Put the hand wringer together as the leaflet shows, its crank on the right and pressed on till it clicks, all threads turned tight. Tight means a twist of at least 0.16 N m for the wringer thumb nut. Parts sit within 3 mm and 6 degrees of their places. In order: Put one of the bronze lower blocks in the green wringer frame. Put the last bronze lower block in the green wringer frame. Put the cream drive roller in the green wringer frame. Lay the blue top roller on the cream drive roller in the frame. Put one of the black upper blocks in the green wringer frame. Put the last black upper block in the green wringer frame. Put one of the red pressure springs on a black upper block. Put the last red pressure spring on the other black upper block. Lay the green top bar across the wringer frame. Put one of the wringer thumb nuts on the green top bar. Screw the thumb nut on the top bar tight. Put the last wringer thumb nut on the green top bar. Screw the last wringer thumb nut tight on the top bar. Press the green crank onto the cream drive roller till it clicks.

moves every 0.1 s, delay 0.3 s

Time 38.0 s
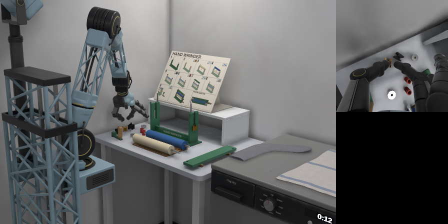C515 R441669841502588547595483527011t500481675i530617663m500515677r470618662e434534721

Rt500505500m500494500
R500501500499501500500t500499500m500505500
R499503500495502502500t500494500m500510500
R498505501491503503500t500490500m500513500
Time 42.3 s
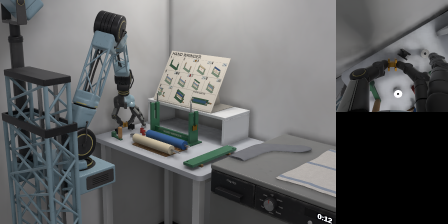C515 R440674842498596527597496522018t500479676i530601673m500520678r470600675e438538731

R519466499494467497500r500497501
R520466499494467498500
R520466500495467499500
R520467500496466500500e528511500
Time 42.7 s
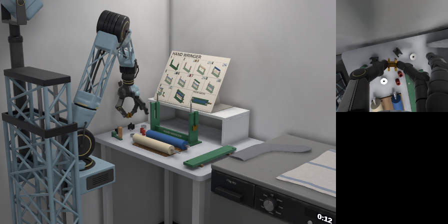C515 R446661841495598521583492555018t500479676i530597675m500520678r470598675e444538725

R520467500496466500500e529513501
R520467499497467501500
R520467500497467502500
R521468500497467503500
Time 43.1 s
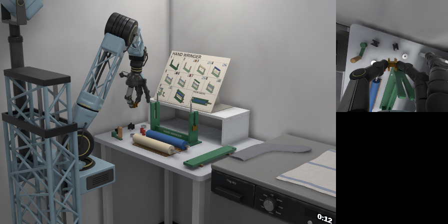C515 R454646841489599510547496588018t500479676i530595676m500520678r470596676e453541724

R522471500497467504500
R523474500498467504500
R526478500499467505500e529525516
R527483501499468505500e529528518
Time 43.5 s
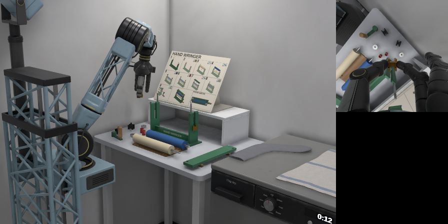C515 R462632840484599501500499600018t500479676i530595676m500520678r470596676e464547725

R528491501499472505500
R524498501499477505500
R519501501499484504500
R513501501499490502500
